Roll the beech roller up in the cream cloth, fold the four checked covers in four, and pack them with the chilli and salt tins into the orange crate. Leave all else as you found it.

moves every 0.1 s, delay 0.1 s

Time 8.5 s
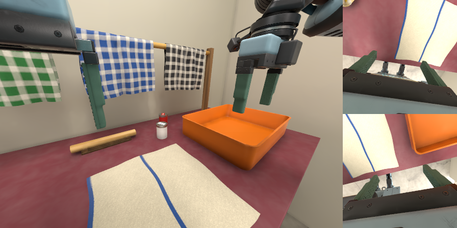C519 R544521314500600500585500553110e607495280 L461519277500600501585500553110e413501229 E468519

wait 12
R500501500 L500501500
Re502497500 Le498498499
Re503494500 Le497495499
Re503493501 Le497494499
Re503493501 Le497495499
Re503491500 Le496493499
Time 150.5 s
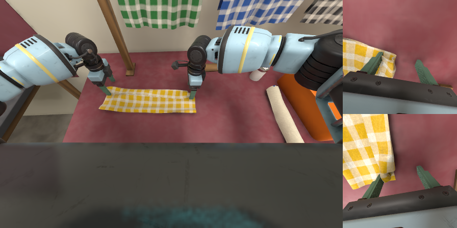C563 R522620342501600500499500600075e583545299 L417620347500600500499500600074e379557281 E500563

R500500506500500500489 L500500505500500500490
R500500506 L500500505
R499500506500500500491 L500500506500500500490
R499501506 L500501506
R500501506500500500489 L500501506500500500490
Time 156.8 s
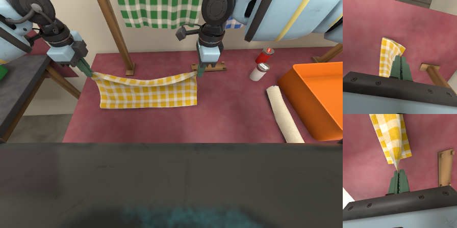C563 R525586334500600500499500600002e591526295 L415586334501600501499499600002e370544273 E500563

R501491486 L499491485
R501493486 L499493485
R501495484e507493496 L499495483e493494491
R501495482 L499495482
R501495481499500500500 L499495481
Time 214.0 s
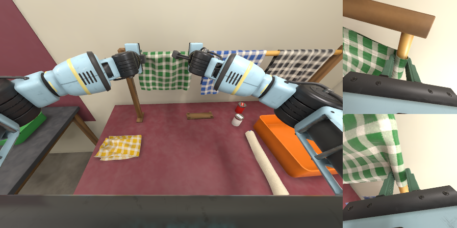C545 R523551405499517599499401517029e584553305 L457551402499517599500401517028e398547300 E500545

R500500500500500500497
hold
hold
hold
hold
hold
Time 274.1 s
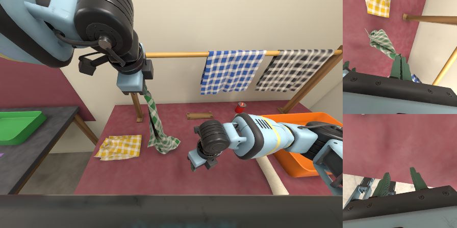C545 R526627297500600500590500543050e603575292 L474555330500586550499450586002e399507287 E500545

hold
hold
hold
hold
hold
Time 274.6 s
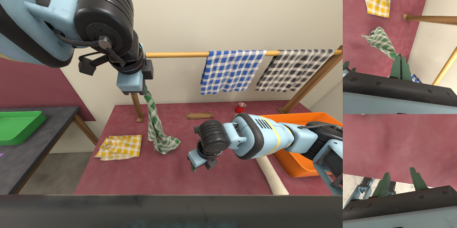C545 R526627297500600500590500543050e603575292 L474555330500586550499450586002e399507287 E500545

hold
hold
hold
hold
hold
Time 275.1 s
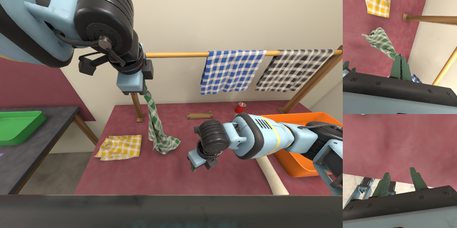C545 R526627297500600500590500543050e603575292 L474555330500586550499450586002e399507287 E500545

hold
hold
hold
hold
hold
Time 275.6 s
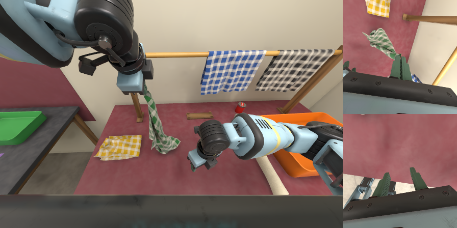C545 R526627297500600500590500543050e603575292 L474555330500586550499450586002e399507287 E500545

hold
hold
hold
hold
hold
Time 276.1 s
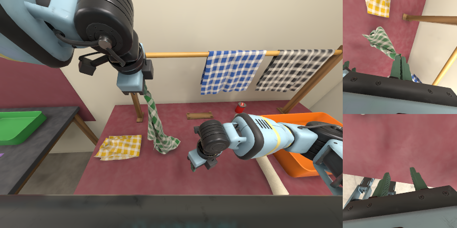C545 R526627297500600500590500543050e603575292 L474555330500586550499450586002e399507287 E500545

hold
hold
hold
hold
hold
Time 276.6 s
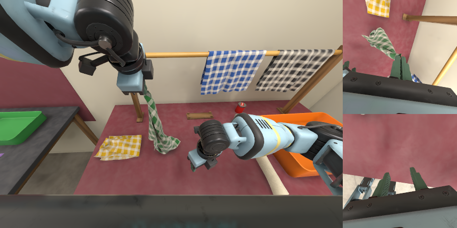C545 R526627297500600500590500543050e603575292 L474555330500586550499450586002e399507287 E500545

hold
hold
hold
hold
hold
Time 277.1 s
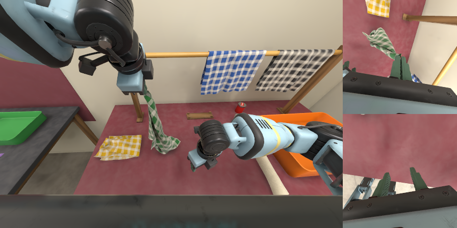C545 R526627297500600500590500543050e603575292 L474555330500586550499450586002e399507287 E500545

hold
hold
L500494503503500500500
L500487507506500500500
L501480511508500500500
L501476513510500500500e502489493
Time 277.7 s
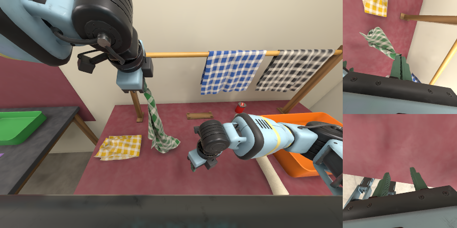C545 R526627297500600500590500543050e603575292 L474553331500584554499446584002e399506286 E500545

L502474514511500500500
L502474514512500500500
L502473514512500500500
L502474514512500500500
L503474514511500500500
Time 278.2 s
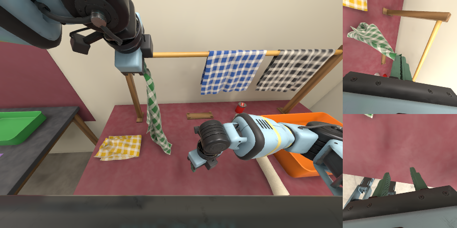C545 R526626296500600501590500543050e603575292 L474539338500572569499431572002e400501283 E500545

L503474513510500500500
L503473512510500500500
L503473513511500500500e504492495
L504473513511500500500e506491495
L504474512510500500500
